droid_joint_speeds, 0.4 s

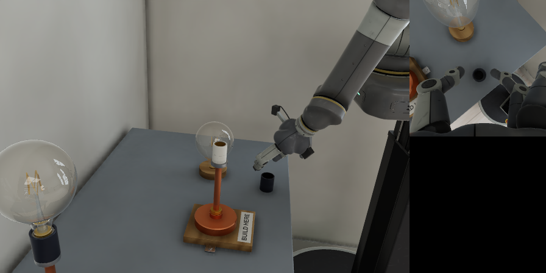R joints -75 51 -30 144 74 -14 125, 373 71 104, 39 -42 -82, -74 -67 0, 57, tips 0 -41 176, 30 125 156, 0 39 178, -30 124 157. Torso joints 872. Base. Camera 542 1070 656, 2 -90 -44, -100 -4 4

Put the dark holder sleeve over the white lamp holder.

[0.10, 0.07, 0.17, -0.02, -0.04, -0.16, 0.20, 0.63, 0.000, 0.000, 0.000, 0.000, 0.000, 0.000, 0.000, 0.000, 0.000, 0.000, 0.000, 0.000, 0.000, 0.000, 0.000, 0.000]
